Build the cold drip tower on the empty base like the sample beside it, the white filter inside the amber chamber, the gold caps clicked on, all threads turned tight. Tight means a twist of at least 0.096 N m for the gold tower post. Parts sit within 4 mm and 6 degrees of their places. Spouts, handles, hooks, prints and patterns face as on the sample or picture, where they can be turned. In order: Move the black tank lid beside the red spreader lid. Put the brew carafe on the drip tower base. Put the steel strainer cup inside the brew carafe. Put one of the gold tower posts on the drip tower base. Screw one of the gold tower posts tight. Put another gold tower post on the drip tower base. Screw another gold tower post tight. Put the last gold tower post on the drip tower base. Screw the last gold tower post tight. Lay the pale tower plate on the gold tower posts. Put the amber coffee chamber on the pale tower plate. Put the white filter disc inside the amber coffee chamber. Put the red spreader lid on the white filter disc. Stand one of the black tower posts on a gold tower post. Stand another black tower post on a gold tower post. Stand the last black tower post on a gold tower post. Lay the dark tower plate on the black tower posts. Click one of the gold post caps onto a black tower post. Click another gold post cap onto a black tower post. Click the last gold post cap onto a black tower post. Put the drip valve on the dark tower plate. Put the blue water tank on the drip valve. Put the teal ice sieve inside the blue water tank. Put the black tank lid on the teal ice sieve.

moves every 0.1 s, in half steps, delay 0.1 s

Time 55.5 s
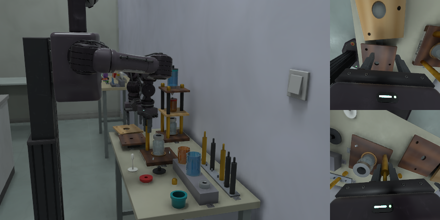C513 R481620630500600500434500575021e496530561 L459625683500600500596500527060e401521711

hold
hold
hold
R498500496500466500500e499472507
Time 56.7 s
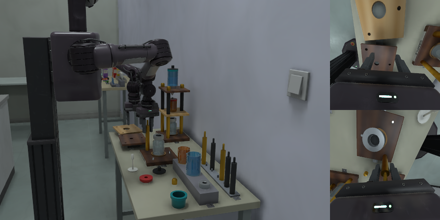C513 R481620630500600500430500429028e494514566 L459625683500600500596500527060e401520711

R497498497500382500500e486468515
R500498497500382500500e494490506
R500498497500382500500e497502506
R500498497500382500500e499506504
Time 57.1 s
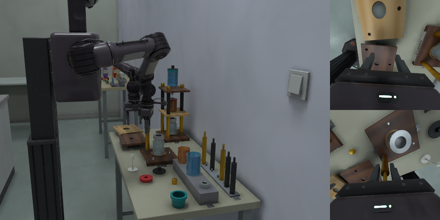C513 R481620630500600499512499401028e492510568 L459625683500600500596500527060e401521711

R497500497500380500500e499498501
R499500499501382501500e497498503
R499498499500382500500e500500500
R500498497500382500500e503506497
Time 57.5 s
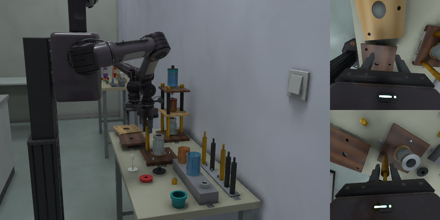C513 R481620630500600500585500448028e492510568 L459625683500600500596500527060e401521711

R497498497500382500500e501502499
R499498499500382500500e497494503
R499498499500380500500e497494503
R499500499500380500500e501502499
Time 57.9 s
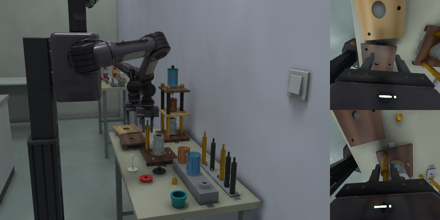C513 R481620630500600500594500534028e492509568 L459625683500600500596500527060e401521711

R498500496500382500500e503506497
R498500496500382500500e500500500
R499498499500382500500e497494503
R499498499500382500500
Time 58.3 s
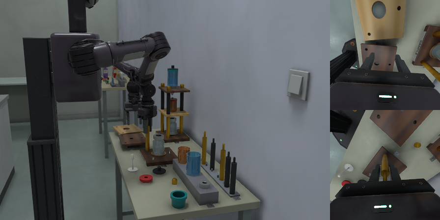C513 R481620630500600500531500595028e492509568 L459625683500600500596500527060e401521711

R497500497500382500486
R499498499500412500500
R499498499500462500500
R500498497500492500500
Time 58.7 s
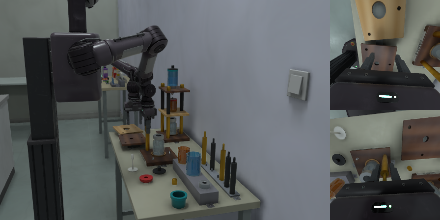C513 R481620630500600500470500596021e489504571 L459625683500600500596500527060e401521711

hold
R499498499500532500500
R499498499500580500500
R499498499501610501500
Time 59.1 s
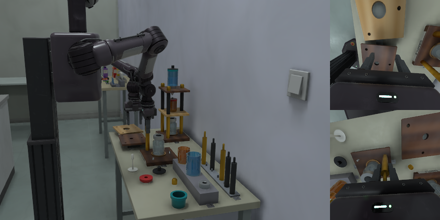C513 R481620630500600500498500600020e490506570 L459625683500600500596500527060e401521711

R499498499501618501500
R499498499500618500500
R499498499501618499500
R499498499501618499500
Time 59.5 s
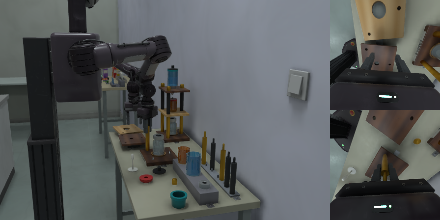C513 R481620630500600500577500564020e494515566 L459625683500600500596500527060e400521711

R499498499500618500500
R499498499500618500500
R499498499501618499500
R499498499501618499500
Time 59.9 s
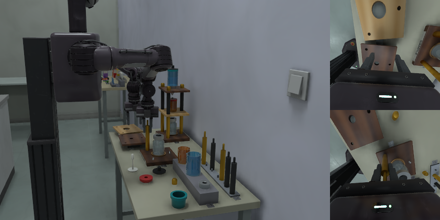C513 R481620630500600500598500480020e496524563 L459625683500600500596500527060e400521711

R499498499500618500500e499514501
R499498499500618500500e497488506
R499498499500618500500e497482506
R499498499500618500500e497488506
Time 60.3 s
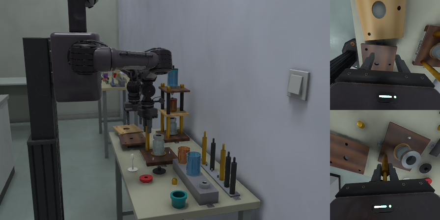C513 R481620630500600500545500411020e496524563 L459625683500600500596500527060e400521711

R499498499500618500500e497496506
R499498499500620500500e497498506
R500498497500620500500e499498507
R500498497500618500500
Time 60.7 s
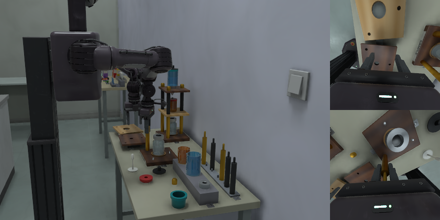C513 R481620630500600500448500415020e496523563 L459625683500600500596500526060e401521711

R500498497500618500500e501524496
R500498497500618500500e499510504
R499498499500618500500e497498506
R499498499500618500500e497502506
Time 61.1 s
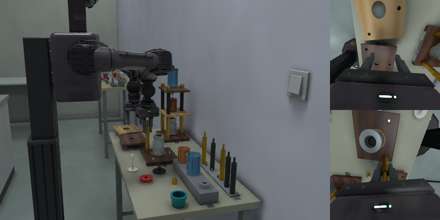C513 R481620630500600500401500488020e496526562 L459625683500600500596500527060e401521711

R499498499500618500500e497500506
R499498499500618500500e499506501
R499498499500618500500
R499498499500588500500
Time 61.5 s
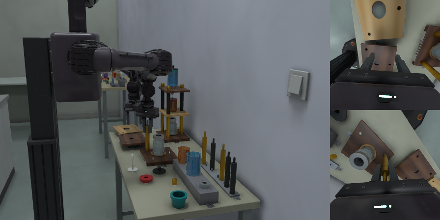C513 R481620630500600500421500561020e496528562 L459625683500600500596500527060e400521711

R499498499500540500500
hold
hold
R499498499500500500510
R499498499500500500508
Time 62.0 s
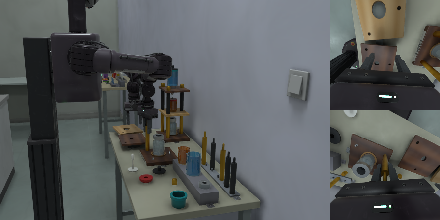C513 R481620630500600500433500575020e496530561 L459625683500600500596500527060e400521711

hold
hold
hold
hold
R498498496500488500500
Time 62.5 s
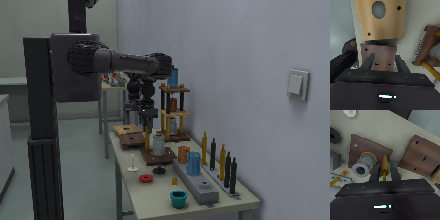C513 R481620630500600500433500575028e496530562 L459625683500600500596500527060e400521711

R498498496500444500500e499480504
R498500496500402500500
R497500497500384500500
R499498499500382500500e495462517
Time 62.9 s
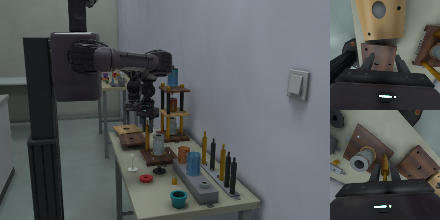C513 R481621630500600500405500533028e496525563 L459625683500600500596500526060e401521711

R499498499500382500500
R497498497500382500500
R497498497500382500500e489462517
R500498497500382500500
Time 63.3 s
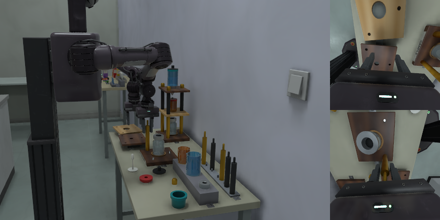C513 R480621630500600500416500446028e494516566 L459625683500600500596500527060e401520711

R500498497501382501500
R498498496500382500500e489478512
R499498499500382500500e493490507
R499498499500380500500e499500501
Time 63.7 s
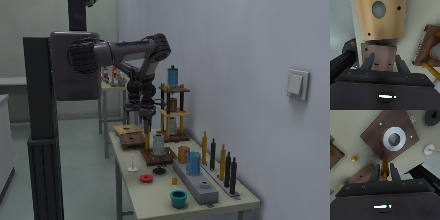C513 R481621630500600499489499401028e492511568 L459625683500600500596500527060e401521711

R500498497500382500500e500500500
R498498496500382500500e500498500
R499498499500382500500e500500500
R499498499500382500500e501504499
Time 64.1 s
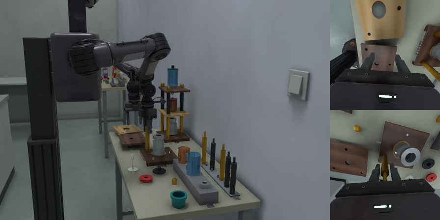C513 R481620630500600499579500439028e492510568 L459625683500600500596500527060e401521711

R499500499500382500500e499498501
R499500499501382501500e499496501
R497498497501380501500e499504504
R498498496500380500500e500506503
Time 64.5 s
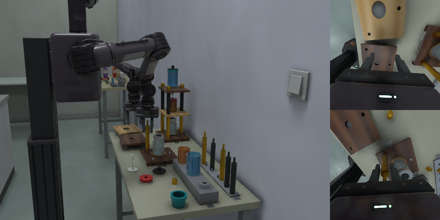C513 R481620630500600500599500512028e492510568 L459625683500600500596500527060e401521711

R500500497501382499500e500502500
R499500499500382500500e497498503
R499498499500382500500e497496503
R499498499500382500500
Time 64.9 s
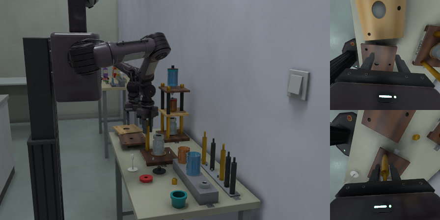C513 R481620630500600500552500586028e492510568 L459625683500600500596500527060e401521711

R498498496500382500500
R497498497500392500486
R497498497500436500500
hold
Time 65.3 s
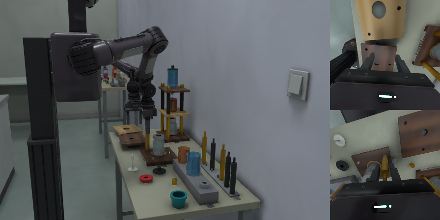C513 R481620630500600500473500596028e488503571 L459625683500600500596500527060e401521711

R500498497500498500500
hold
hold
R499500499500512500500
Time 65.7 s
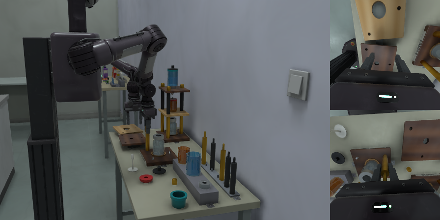C513 R481620630500600500470500595020e488503571 L459625683500600500596500527060e401521711

R499500499500554500500
R499500499500598500500e524542481
R499500499500616500500e530566474
R500500497500618500500
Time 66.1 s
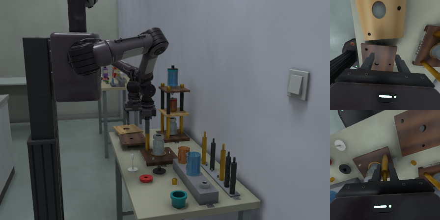C513 R481620630500600500531500595020e493511568 L459625683500600500596500527060e401521711

R500500497500618500500
R500498497500618500500
R500498497500618500500e507532493
R500498497500618500500
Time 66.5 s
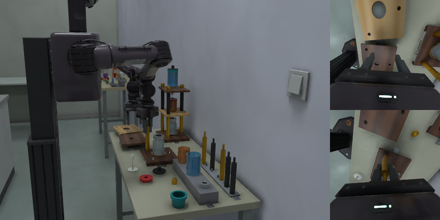C513 R481620630500600500594500535020e495520564 L459625683500600500596500527060e401521711

R499498499501618499500
R499498499500618500500
R500498497500618500500e500518497
R499498499500618500500e499500501
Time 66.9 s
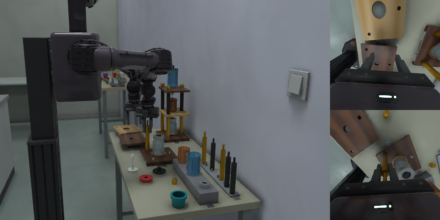C513 R481620630500600500591500459020e496527562 L459625683500600500596500527060e401521711

R499498499500620500500e497492509
R499498499500620500500e497500506
R499498499500618500500e497502506
R499498499500618500500e497496509
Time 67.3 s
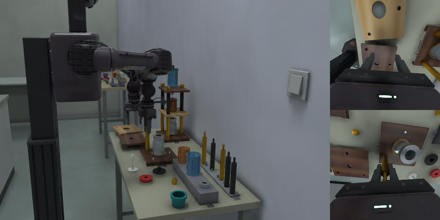C513 R481621630500600500524500403020e496526562 L459625683500600500596500527060e401521711

R499498499500618500500e499502501
R499498499500618500500e499502501
R499498499500618500500e499502501
R499498499500618500500e499502501
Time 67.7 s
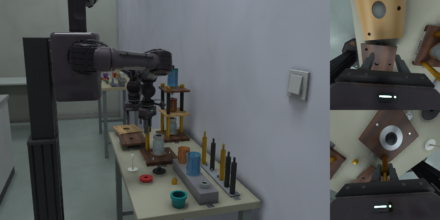C513 R481621630500600500439500421020e496526562 L459625683500600500596500527060e401521711

R499498499500618500500e497496509
R499498499500618500500e499502501
R499498499500618500500e499502501
R499498499500620500500e497500506
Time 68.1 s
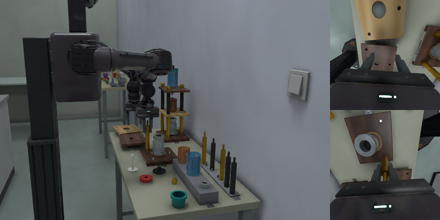C513 R481621630500600500400500499020e496526562 L459625683500600500596500527060e401521711

R499498499500620500500e497502506
R499498499500606500500
R499498499500562500500
R499498499500522500500
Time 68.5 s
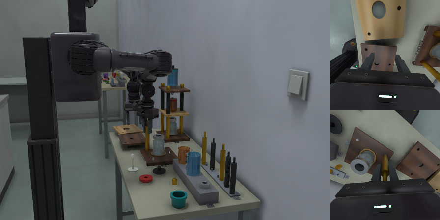C513 R481621630500600500432500573020e496529562 L459625683500600500596500527060e401521711

hold
hold
R499498499500498500510
R499498499500498500508
hold
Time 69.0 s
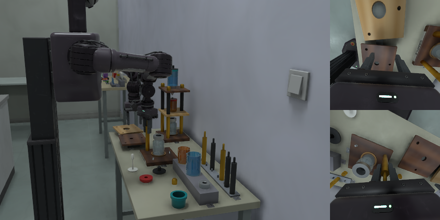C513 R481621630500600500433500574023e496529562 L459625683500600500596500527060e401521711

hold
hold
hold
R498500496500488500500
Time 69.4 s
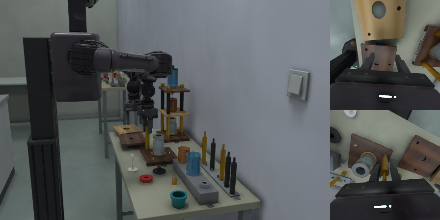C513 R481621630500600500433500574028e496529562 L459625683500600500596500527060e401521711

R500500497500446500500
R499498499500404500500e496466510
R497498497500386500500
R498498496500382500500
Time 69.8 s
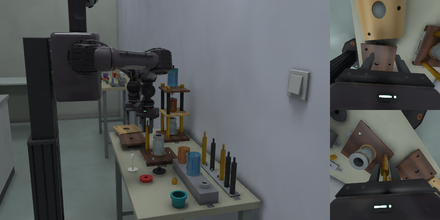C513 R481621630500600500402500522028e496523564 L459625683500600500596500527060e401521711

R498498496500380500500e492462514
R500498497500380500500
R499498499500382500500
R499498499501382501500e484460520
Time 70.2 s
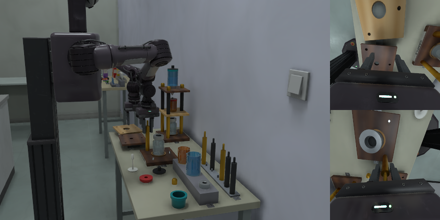C513 R481621630500600500422500437028e494515566 L459625683500600500596500527060e401521711

R497498497500382500500e488476516
R500498497500382500500e496488504
R499500499501382501500e499498501
R500498497500382500500e500500500
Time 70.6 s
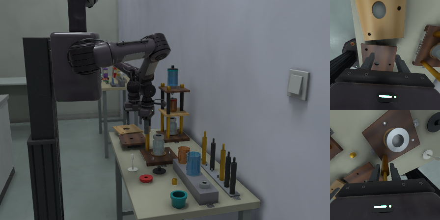C513 R481621630500600500501500400028e492511568 L459625683500600500596500527060e401521711

R500498497501382499500e500500500
R499498499501382499500e500502500
R499498499500382500500e499498501
R497498497500382500500e496502507
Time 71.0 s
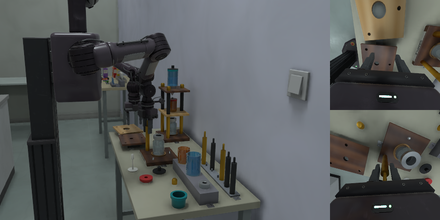C513 R481621630500600500579500439028e492511568 L459625683500600500596500527060e400521711

R499498499500382500500e499504504
R499500499500382500500e501504499
R498500496500382500500e500502500
R498498496500382500500e501502499
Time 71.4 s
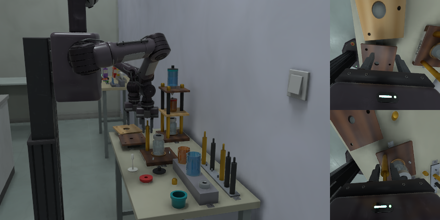C513 R481621630500600500597500524028e492511568 L459625683500600500596500527060e401521711

R499498499500382500500e499496501
R499500499500382500500e497496503
R499498499500380500500e500502500
R498498496500380500500
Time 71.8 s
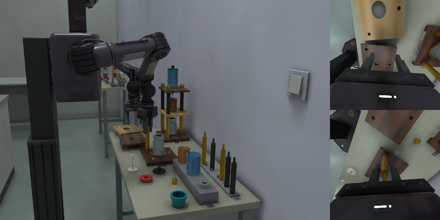C513 R481621630500600500531500595028e492510568 L459625683500600500596500527060e400521711

R498498496500382500500
R499498499500394500486e483474517
R499498499500436500500
hold
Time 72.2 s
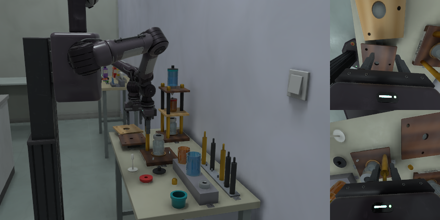C513 R481621630500600500470500595028e489505570 L459625683500600500596500527060e401521711

hold
R499500499500500500500
hold
R497500497500512500500
